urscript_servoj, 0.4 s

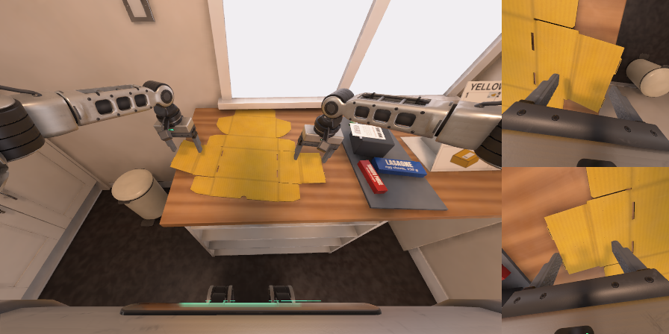R joints 79 40 -97 81 86 -73 48, 505 -211 862, 0 5 -100, 10 99 5, 90. L joints 82 34 -101 64 95 -71 23, 551 238 861, -1 -7 -100, 10 99 -7, 90. Torso joints 440. Base. Head 0 52. Camera 115 0 1306, 62 0 -79, 0 -100 0
servoj([1.3863, 0.6904, -1.6962, 1.4182, 1.5012, -1.2706, 0.8426]) # right
rq_move(46) # right
servoj([1.4313, 0.5935, -1.7692, 1.1095, 1.6547, -1.2467, 0.4056]) # left
rq_move(46) # left
set_torso([0.440])
set_base([0.000, 0.000, 0.0000])
set_head([-0.0009, 0.9067])

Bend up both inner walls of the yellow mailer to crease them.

servoj([1.2924, 0.6979, -1.6954, 1.3496, 1.4806, -1.1799, 0.7693]) # right
servoj([1.3342, 0.5753, -1.7512, 1.0007, 1.6475, -1.1789, 0.3156]) # left
